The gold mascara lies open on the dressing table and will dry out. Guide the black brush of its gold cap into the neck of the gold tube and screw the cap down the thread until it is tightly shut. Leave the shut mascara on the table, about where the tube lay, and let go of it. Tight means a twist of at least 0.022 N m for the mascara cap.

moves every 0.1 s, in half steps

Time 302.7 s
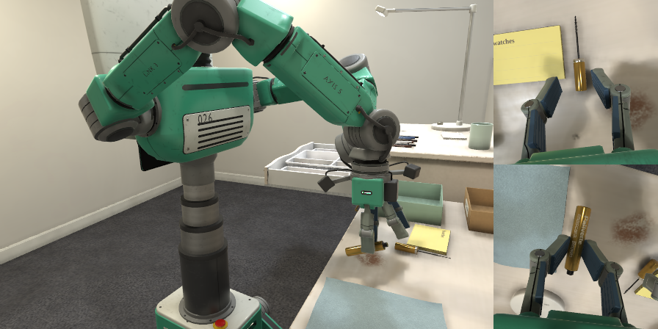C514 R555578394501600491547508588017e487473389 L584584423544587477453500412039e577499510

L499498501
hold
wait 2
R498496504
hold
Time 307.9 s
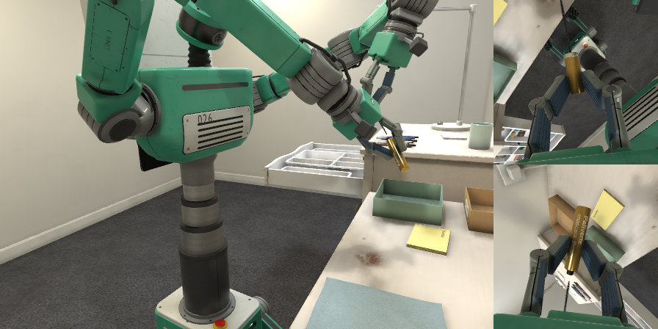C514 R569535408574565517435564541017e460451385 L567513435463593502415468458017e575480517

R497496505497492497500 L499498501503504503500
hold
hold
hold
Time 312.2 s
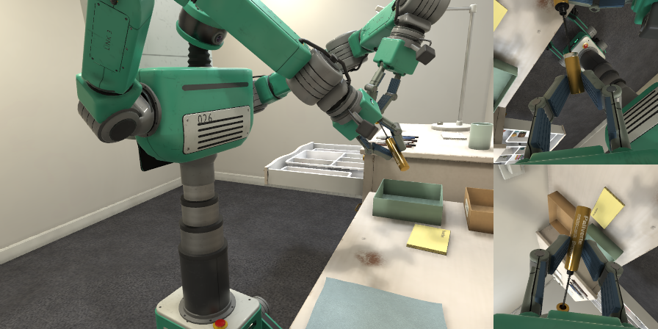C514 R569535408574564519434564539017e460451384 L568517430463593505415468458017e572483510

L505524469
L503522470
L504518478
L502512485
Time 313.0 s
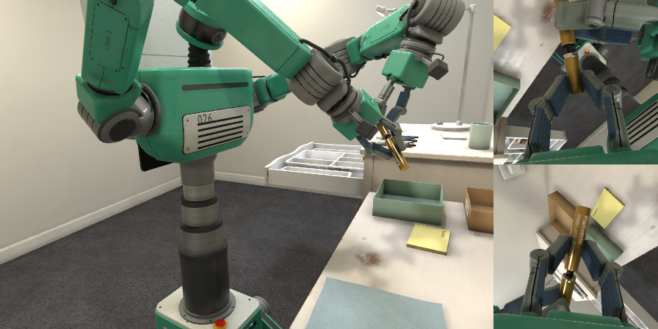C514 R569535408574564519434564539017e460452384 L569523422463593504415468458017e567487501

hold
L500498503497500500500
L500500503
L500500500
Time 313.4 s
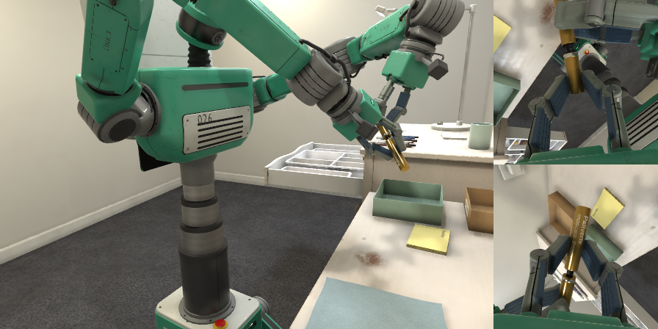C514 R569535408574564519434564539017e460452384 L569524422463593504415468458017e568487501

L500502500
L500502497
L499502499
hold
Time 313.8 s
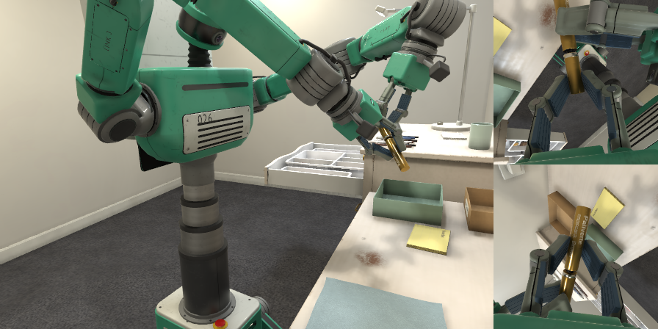C514 R569535408574564519434564539017e460452384 L569525421463593504415468458017e567488500

hold
hold
hold
L500496503499500501522
hold
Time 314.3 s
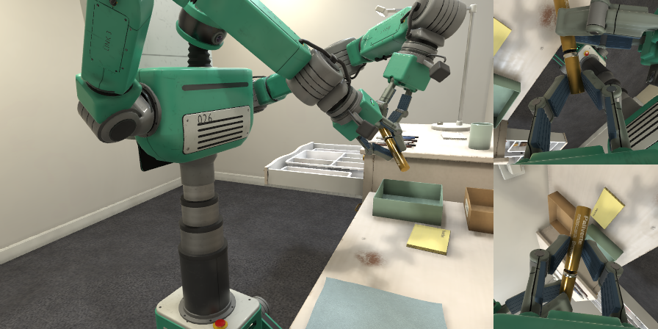C514 R569535408574564519434564539017e460452384 L569525421463593503415467458017e567488500

hold
L498498504
hold
hold
L498498504499500499500
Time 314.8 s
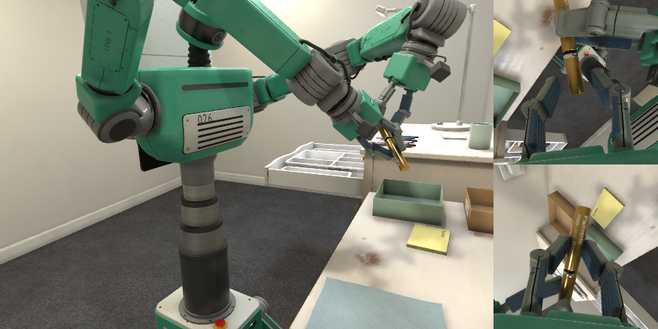C514 R569535408574564519434564539017e460452384 L569525420463593503415467459039e567488500

L498498504493498495500
L498498504484494491500
L500500506474490489500
L498500507468488485500
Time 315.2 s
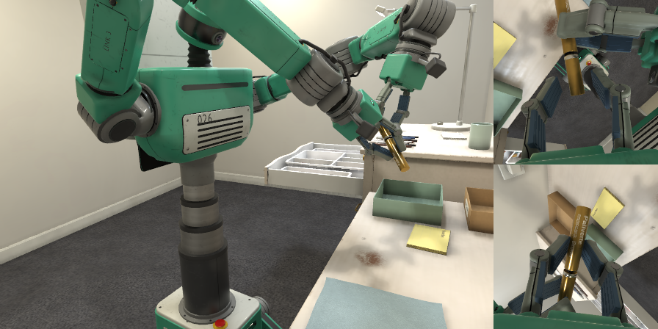C514 R569535408574564519434564539017e460452384 L569525420468594492415468459039e572486508

L498500504465488485500
L497498503464488484500
L497500503464488484500
L498500504465486485500e528502564
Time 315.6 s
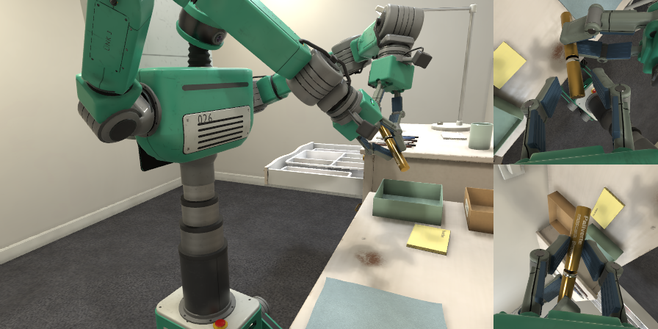C514 R569535408574564519434564539017e460452384 L569526421481592467415468459039e580484523

L498500504465486485500
L498498504465488485500
L497498503466488482500
L497498503466488482500
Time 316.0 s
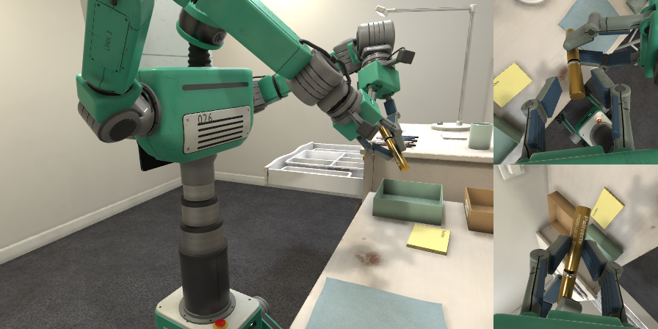C514 R569535408574564519434564539017e460452384 L569526421495583444415467459039e584483535

L497500503467488484500e509500537
L497500503465488485500
L497500503468488485500
L497498503472490487500
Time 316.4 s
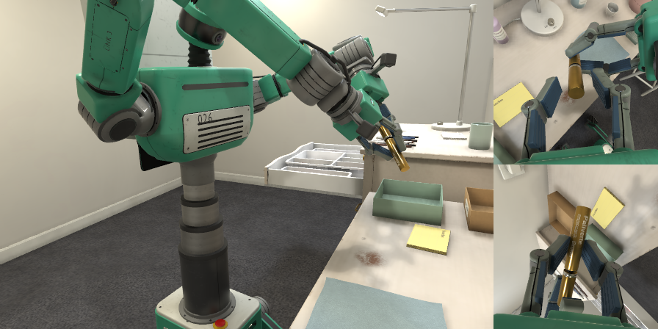C514 R569535408574564519434564539017e460452384 L569527421509567426415467459039e585482543

L497496503483494493500
hold
hold
L499498501500500500461
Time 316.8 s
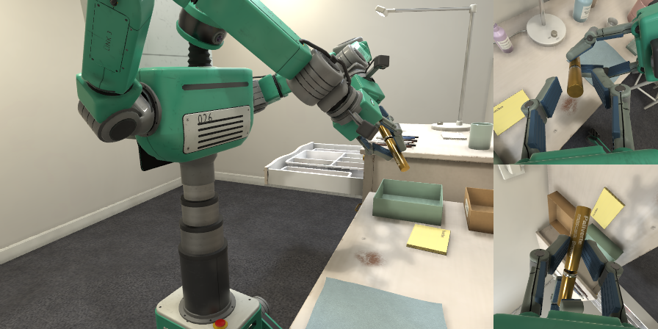C514 R569535408574564519434564539017e460452384 L568527421513561422415467460039e586483544

hold
L499496501
hold
hold
hold
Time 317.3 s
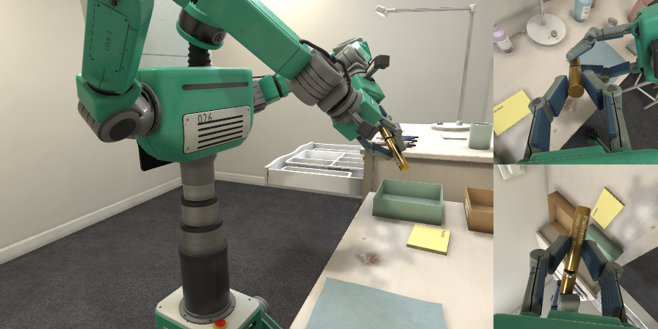C514 R569535408574564519434564539017e460452384 L568527421513561422415466460017e586483544

L499498501
hold
L499498501500502494500
L499498501504518475500
L499498501508536452500
